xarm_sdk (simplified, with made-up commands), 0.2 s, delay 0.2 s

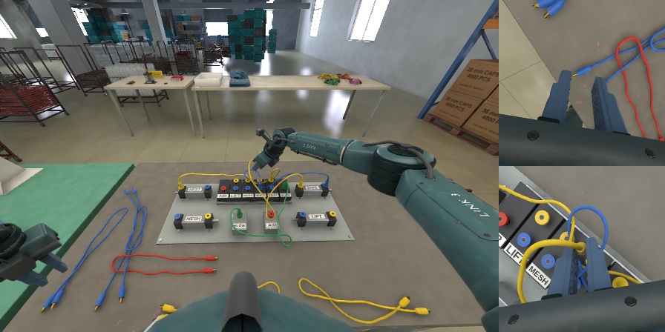R 662 -49 135, 32 40 -86, 78 -63 1, 11. L 269 450 152, -1 0 -100, 77 -64 -1, 24. Base. Head -2 39. Camera 115 -2 585, 78 -2 -63, -3 -100 0
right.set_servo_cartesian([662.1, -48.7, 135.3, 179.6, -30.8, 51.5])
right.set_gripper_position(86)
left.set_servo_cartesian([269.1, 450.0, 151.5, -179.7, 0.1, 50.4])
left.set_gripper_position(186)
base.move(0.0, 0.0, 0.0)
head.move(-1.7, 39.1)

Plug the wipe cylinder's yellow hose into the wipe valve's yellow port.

right.set_servo_cartesian([660.3, -42.8, 123.4, 179.6, -30.8, 51.5])
right.set_gripper_position(0)
left.set_servo_cartesian([269.0, 450.0, 151.5, -179.7, 0.1, 50.4])
head.move(-1.6, 39.1)
